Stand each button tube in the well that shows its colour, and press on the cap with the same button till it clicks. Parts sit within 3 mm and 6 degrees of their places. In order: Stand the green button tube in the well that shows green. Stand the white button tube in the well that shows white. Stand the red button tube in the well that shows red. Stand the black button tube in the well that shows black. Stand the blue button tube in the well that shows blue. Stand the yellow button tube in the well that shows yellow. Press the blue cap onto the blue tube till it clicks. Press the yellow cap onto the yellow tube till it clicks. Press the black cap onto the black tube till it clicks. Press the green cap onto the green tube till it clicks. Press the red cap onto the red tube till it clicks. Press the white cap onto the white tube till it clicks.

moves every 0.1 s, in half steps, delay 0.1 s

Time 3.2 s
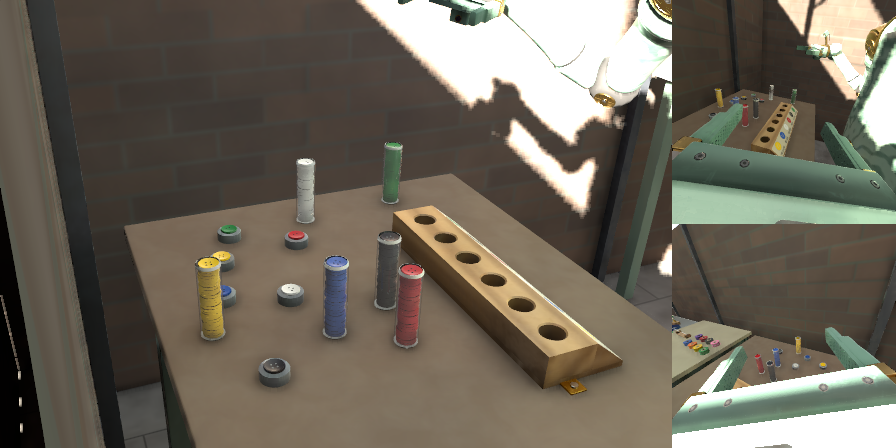C527 R537549521441507420419487558110e628588563 L605572394441507580581510558110e707586346

hold
R499500496
R497500482499496496500
R490502461496488489500e468496504
R485504436496482480500e450496504
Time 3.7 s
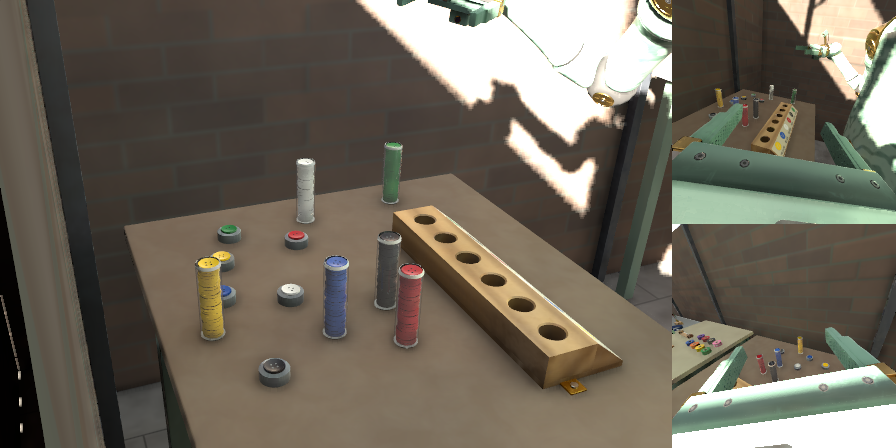C527 R537550518443508418418490556110e627588563 L605572394441506581581510558110e707586346

R483508414497478474500e434490505
R488510396500476467500e424482507
R494516387505476460500e414472509
R503522387512478457500e412460507
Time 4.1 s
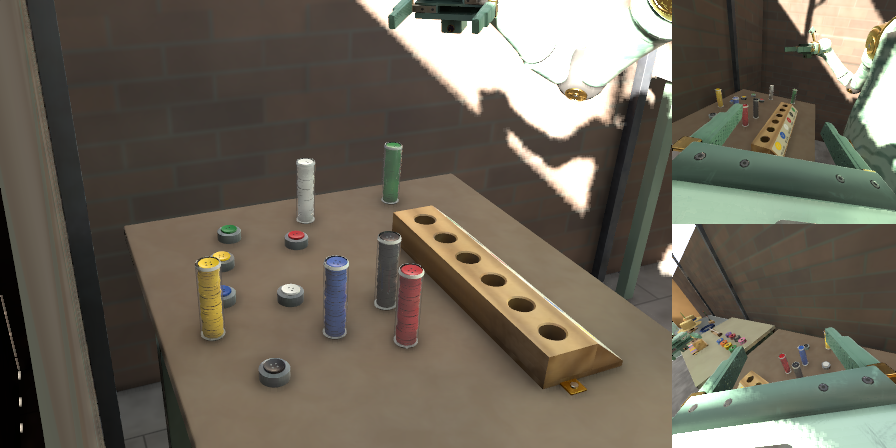C527 R533552498461517410409510541110e614585564 L605572394441507580581510558110e707586346

R508530395520482457500e412450507
R511538410527488458500e418442506
R513546430529496460500e430438505
R511550453530504464500e444436507
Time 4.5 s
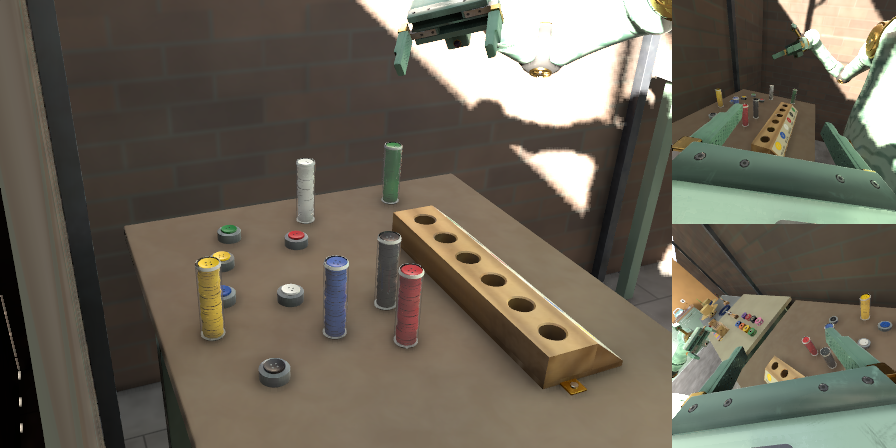C527 R535559476481541411412533534110e594575566 L605572394441507580581510558110e707586346

R509548472530510468500e454438507
R506544489530512474500
R502536500525512481500
R501528504518510486500
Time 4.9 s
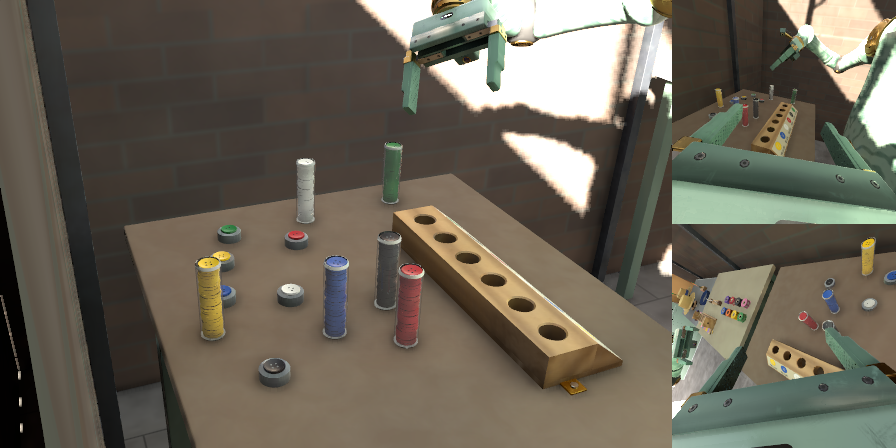C527 R536569470487563423424543548110e584562567 L605572394441506580581510558110e707586346

R501516504509508492500
R500506502504504497500
hold
hold
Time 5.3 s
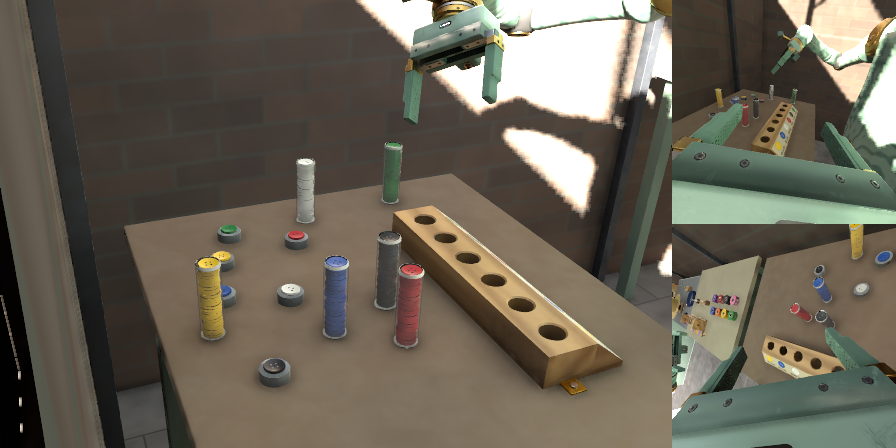C527 R536573471487568428428544555110e582558568 L605572394441507581581510558110e707586346

hold
R500500502502500500500
R499508504506504497500e496482503
R498520511513510491500e493470505
R496532521522518486500e489456506
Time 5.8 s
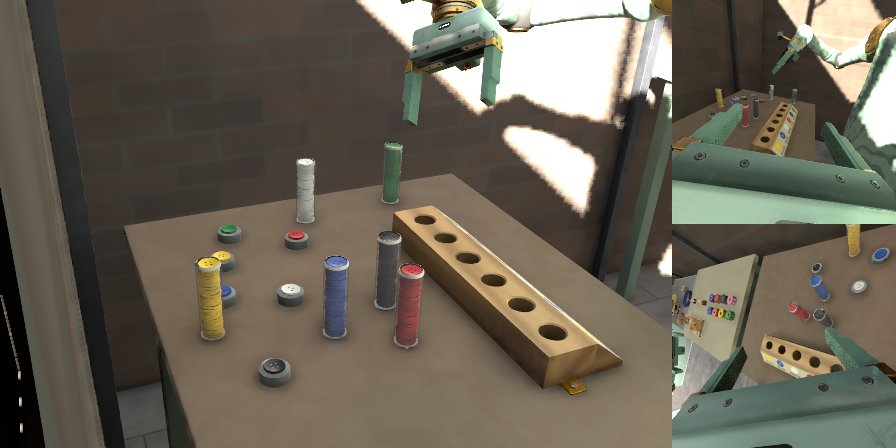C527 R536574471486571431430543557110e582556568 L605572394441507580581510558110e707586346

R492542534527528483500e491448508
R488546553531536484500e498436513
R486548576535544483500e505430515
R482546597536554485500
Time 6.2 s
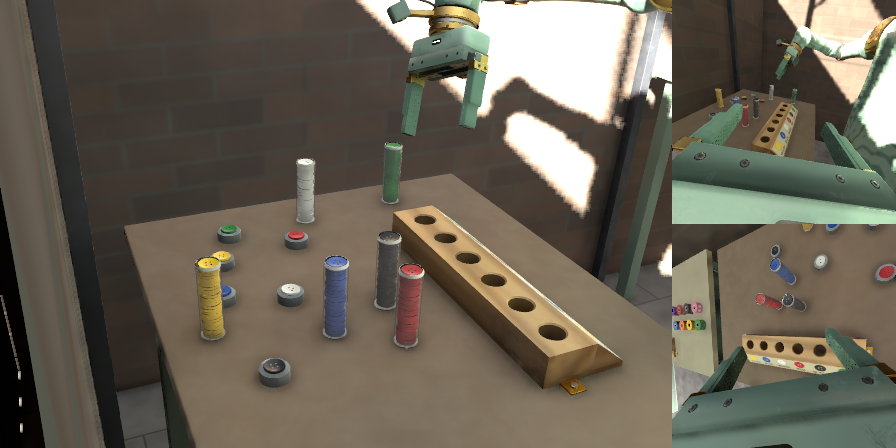C527 R534583481483585451451536580110e580544570 L605572394441506581581510558110e707586346

R480542620537562489500e521424516
R485534635535568493500e532428518
R491522642530568496500e540436517
R501514640524568499500e549444519
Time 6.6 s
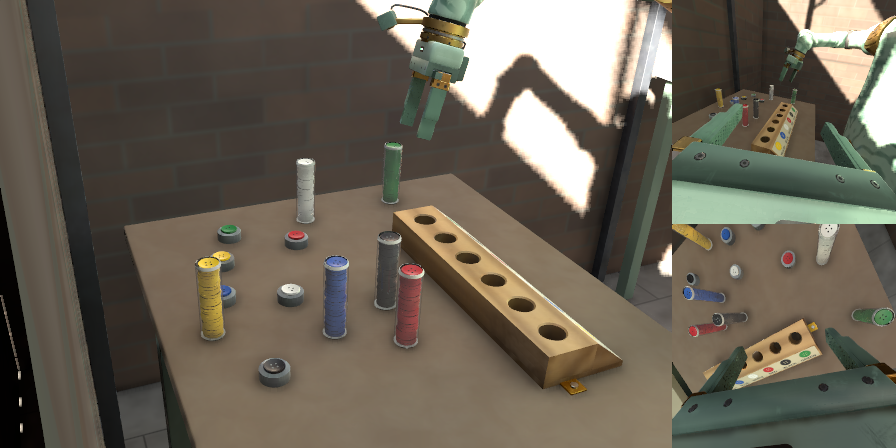C527 R530592507474595485498515599110e585528573 L605572394441506580581510558110e707586346

R507508631521562502500e545454514
R511504612517552503500e541466512
R514502585513540502500e532476508
R513500555509526502500e521486504
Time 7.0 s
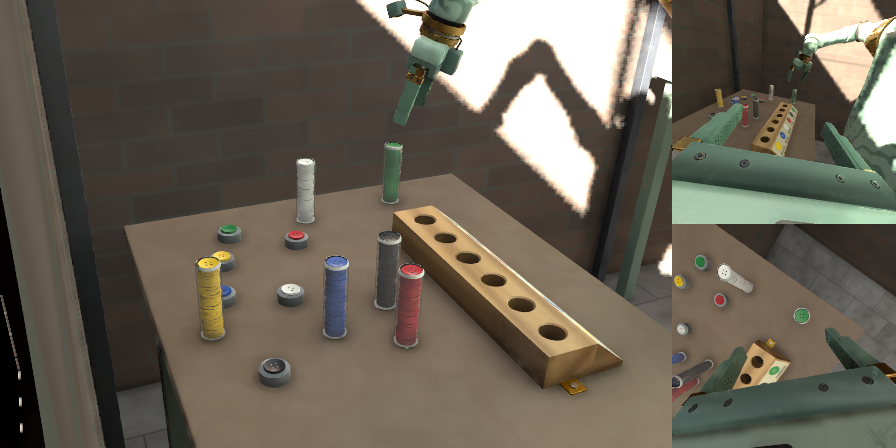C527 R532594534472596509540503592110e595518577 L605572394441506581581510558110e707586346

R507500527504514501500e511496502
hold
hold
hold
hold
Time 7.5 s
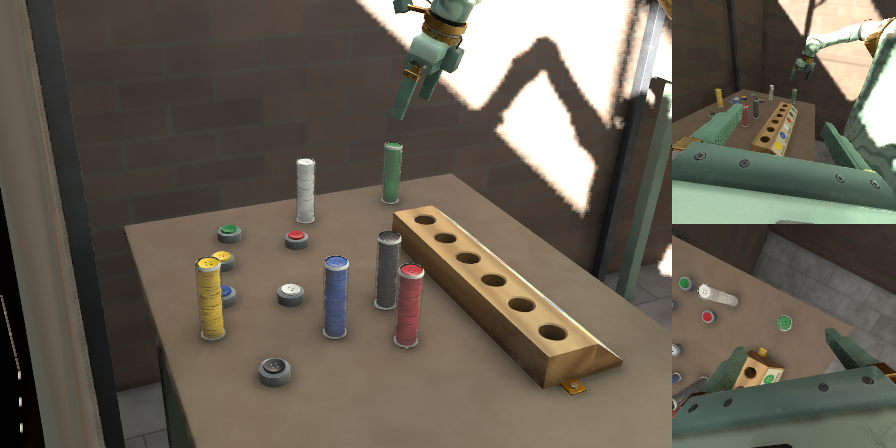C527 R533594539473595515548500588110e598516577 L605572394441507581581510558110e707586346

R496514501500500500460
R491532504500500500460
R487546509500500500460
R485552509502500500481
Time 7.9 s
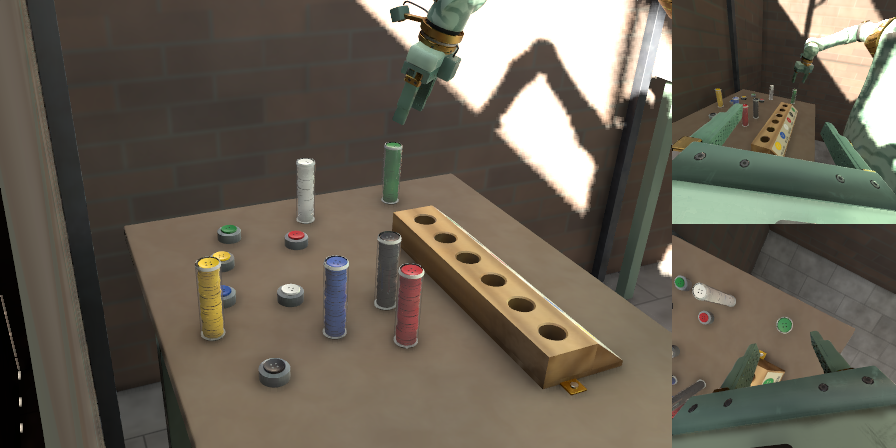C527 R532599540473595515548500588065e596518577 L605572394441507581581510558110e707586346

R489544508
R493530505
R498514502
hold
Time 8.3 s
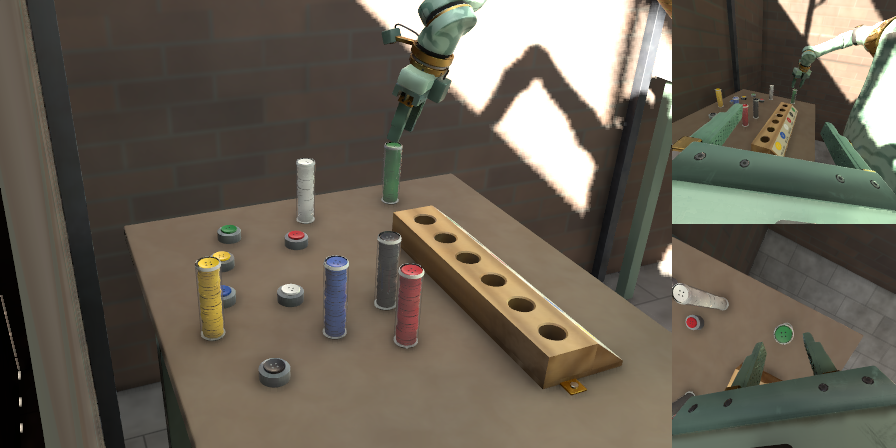C527 R529607542473595516548499588052e593522576 L605572394441507581581510558110e707586346

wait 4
R500500500
hold
hold
hold
R496514503
R491530506
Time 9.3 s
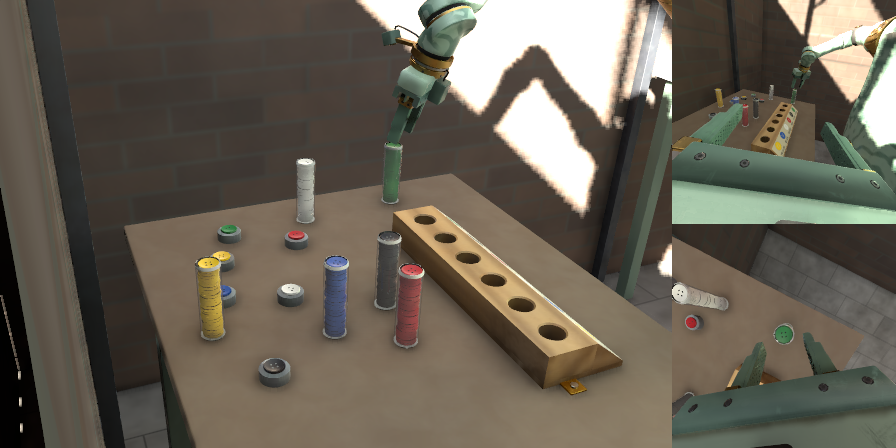C527 R529608541473595516548499588052e592522576 L605572394441506581581510558110e707586346

R485546509
R483552509
R487542509
R493530505
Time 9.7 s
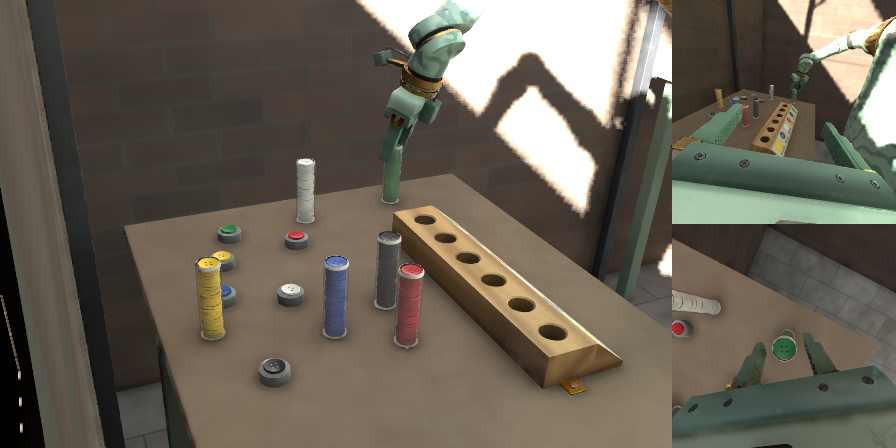C527 R526618543473595516548499588052e589528575 L605572394441507580581510558110e707586346

R496520503
R496512503
R498506500
R500502500
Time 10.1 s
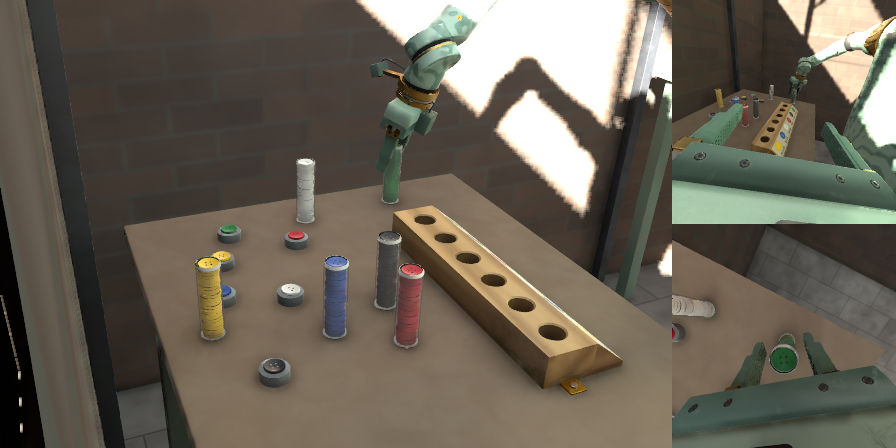C527 R525622544473595516548499588052e587530575 L605572394441507581581510558110e707586346

hold
R500498500498500500469
hold
hold
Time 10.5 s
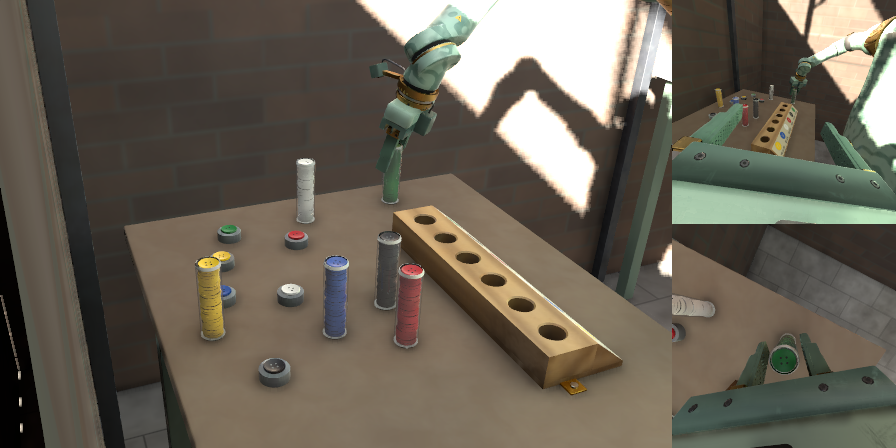C527 R525622544473595515548500588031e587531575 L605572394441507581581510558110e707586346

hold
R500496500
R502478500
R503458495500498502500
R506450476500490502500
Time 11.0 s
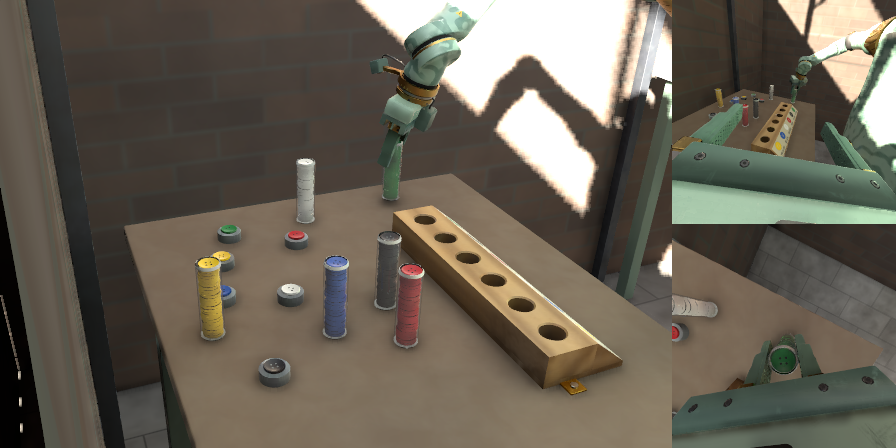C527 R525619544473595515548500588031e588529575 L605572394441507581581510558110e707586346

R511452453500480500500
R514462434500470498500
R516472426500464498500
R517478421500462500500
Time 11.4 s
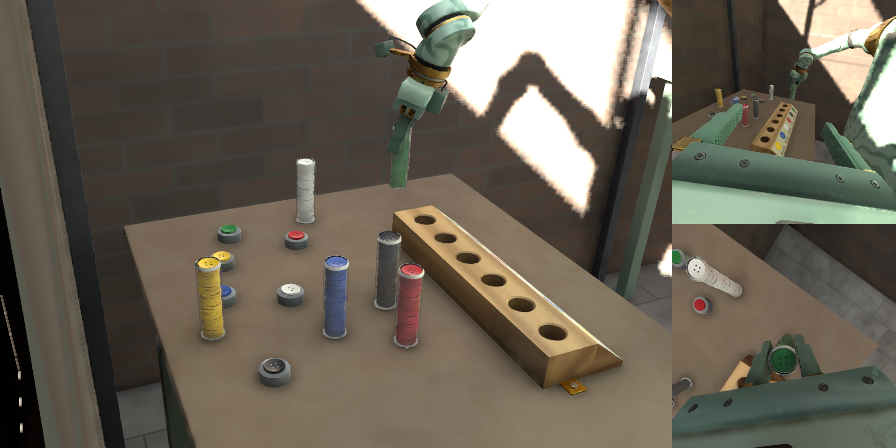C527 R527610533471595510532500595031e589527575 L605572394441506581581510558110e707586346

R517478421500462500500
R519478421500462500500
R519480421500464500500
R517484421500466500500
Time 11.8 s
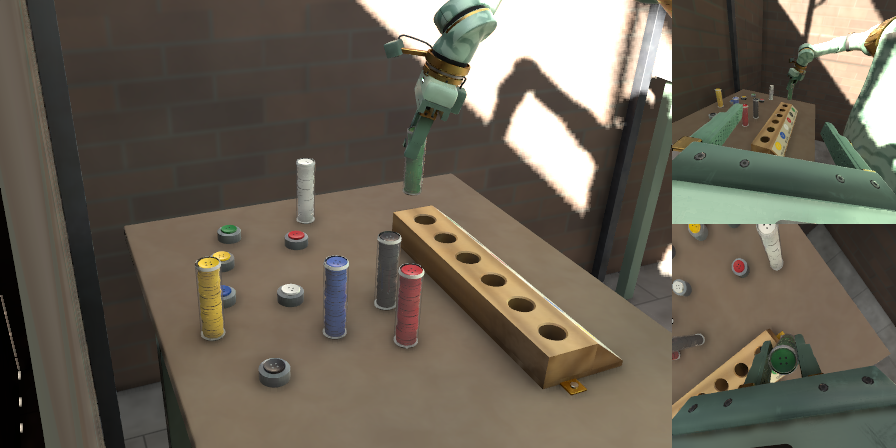C527 R531605515469595502504499600031e586531574 L605572394441506581581510558110e707586346

R515492430498468500500
R513506451498476500500
R509518472500486500500
R504514487500492500500
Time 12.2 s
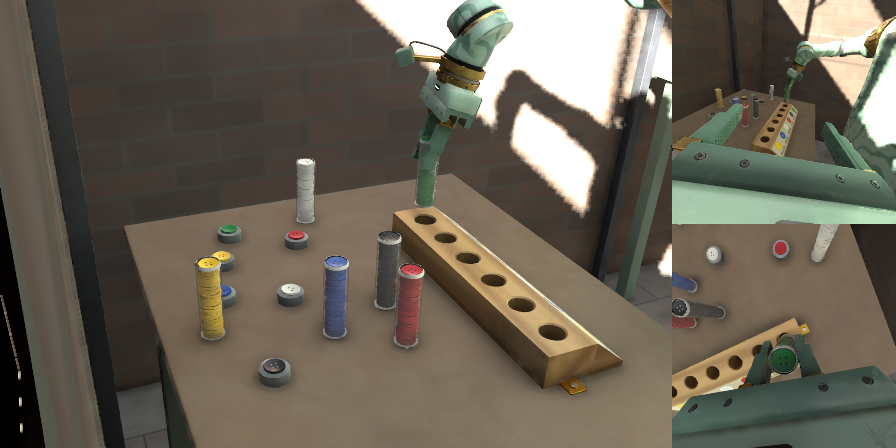C527 R534605502469595495483500599031e580539571 L605572394441507581581510558110e707586346

hold
hold
hold
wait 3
R500508500
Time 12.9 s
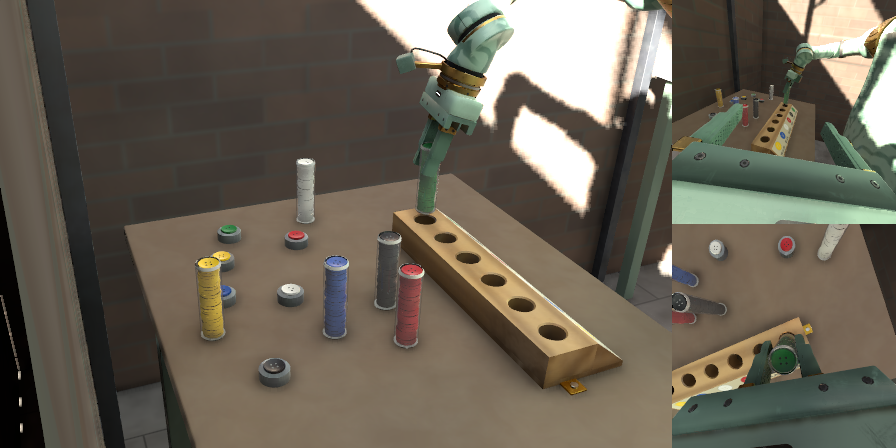C527 R535606501469595494481500598031e580541570 L605572394441507581581510558110e707586346

R500518500
R500524500
R500526500
R500530500
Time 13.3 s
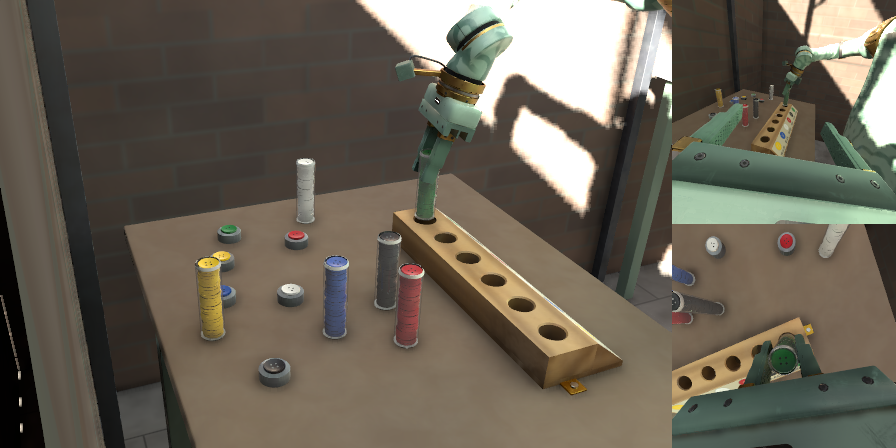C527 R534610501469595494481500598031e579542569 L605572394441507581581510558110e707586346

R500536502
R500534500
R500528500
R500520502
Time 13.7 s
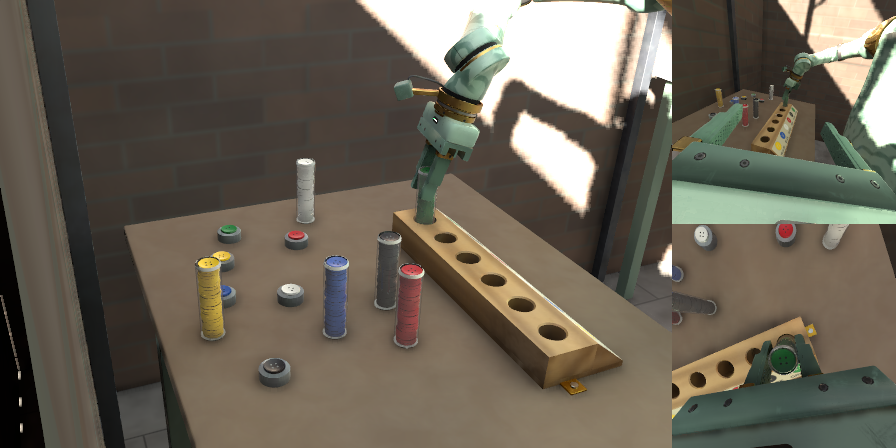C527 R534617501470595494481500598031e579545568 L605572394441507581581510558110e707586346

R500512502
hold
R500500500
hold
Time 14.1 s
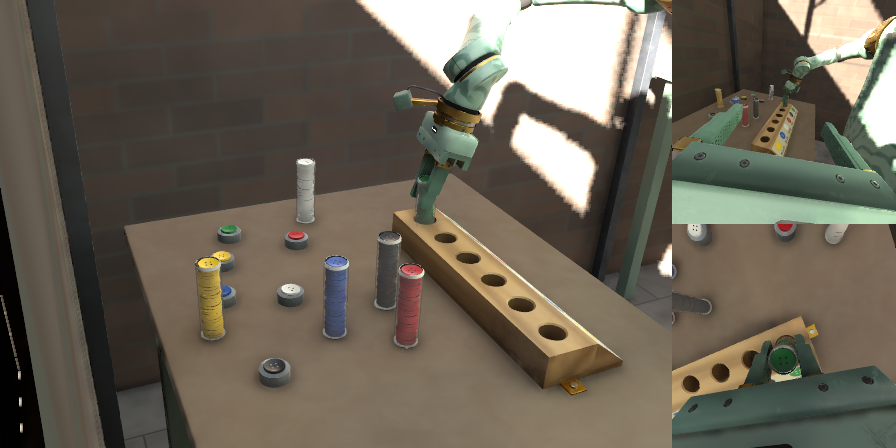C527 R534620501469595494481500598031e579547568 L605572394441507581581510558110e707586346

hold
R500500500500500500521
hold
hold
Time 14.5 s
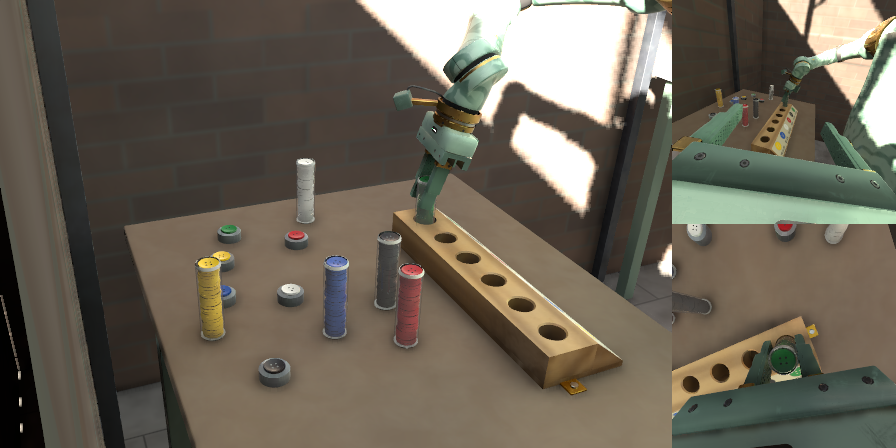C527 R534620501470595494481500598039e579547568 L605572394441507581581510558110e707586346

hold
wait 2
R498490500
R492472500
R469464496500504500500
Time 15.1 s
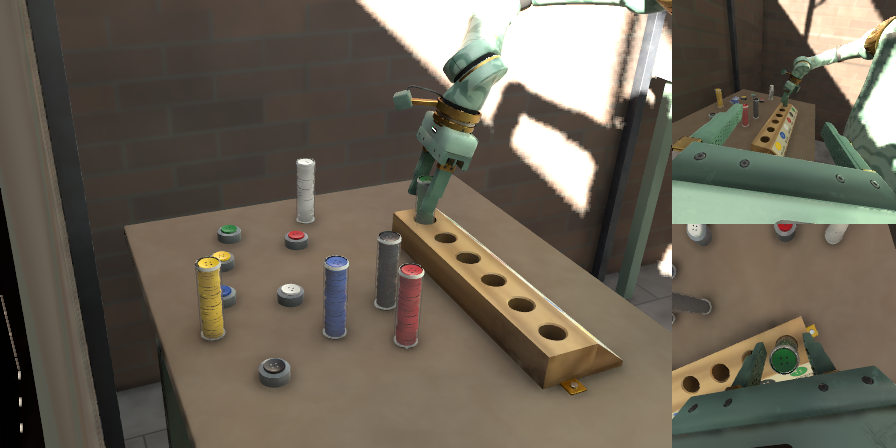C527 R534619501469595494481500598052e578547568 L605572394441507581581510558110e707586346

R435470490500508502500e475514476
R410478499499510504500
R403482523499510504500
R407484547499512506500
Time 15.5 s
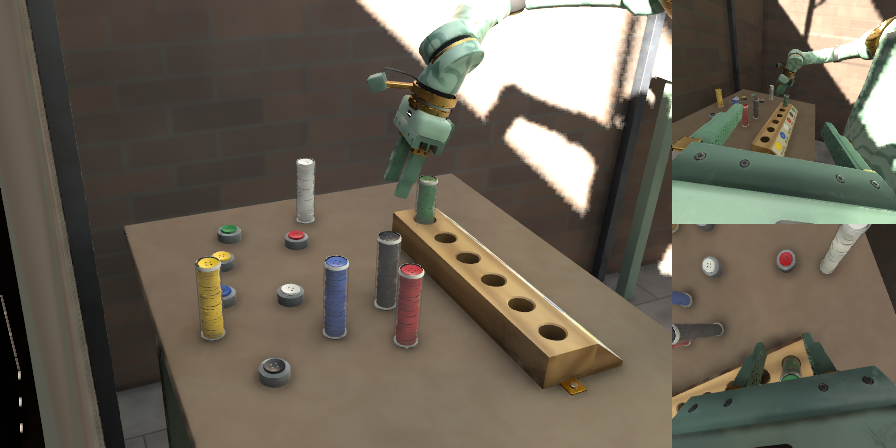C527 R521613500468595496486500599052e575548565 L605572394441507580581510558110e707586346

R413482564499512506500 L502498502
R420484571501510504500
R427484573501510506500
R442486560499510506500
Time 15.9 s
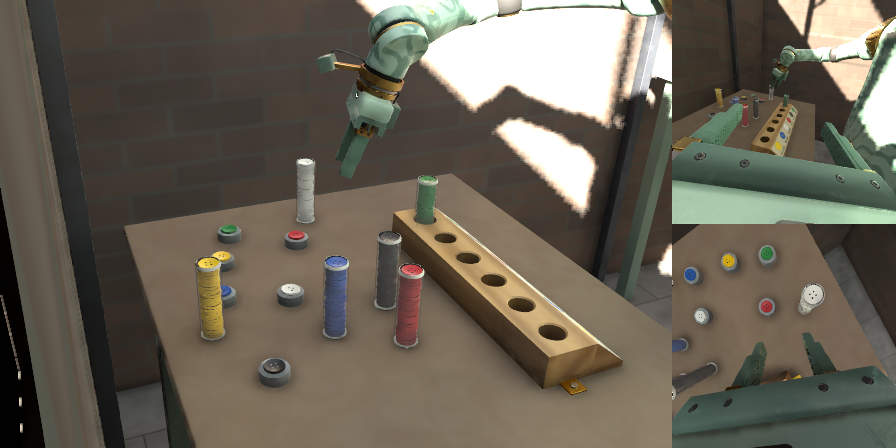C527 R502610513465594498494500600052e573548563 L605572394441506580581510558110e707586346

R460490544
R477496527500502502500
R490498510
hold
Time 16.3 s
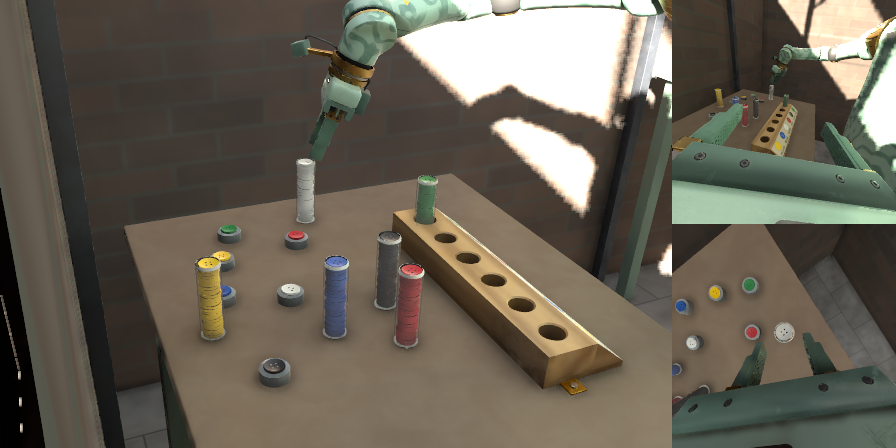C527 R493608523463593499498500600052e573548563 L605572394441507580581510558110e707586346

hold
hold
hold
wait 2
R496514501
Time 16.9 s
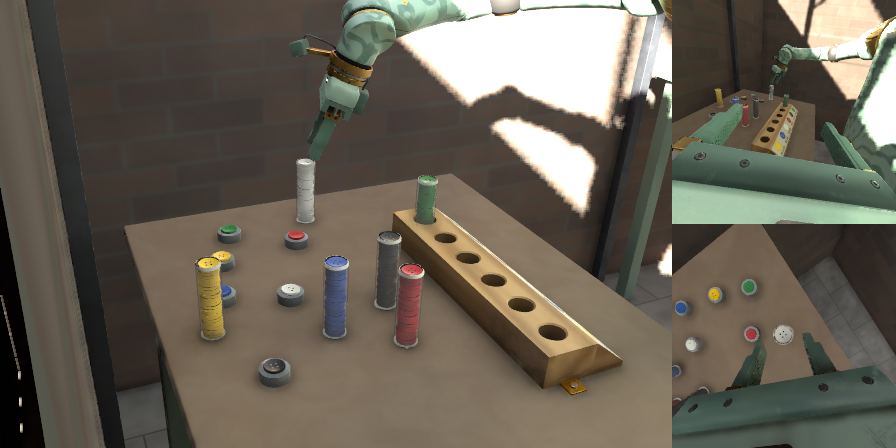C527 R492608523463593499498500600052e573548563 L605572394441507581581510558110e707586346

R488530500
R482544499
R480550500
R484544501
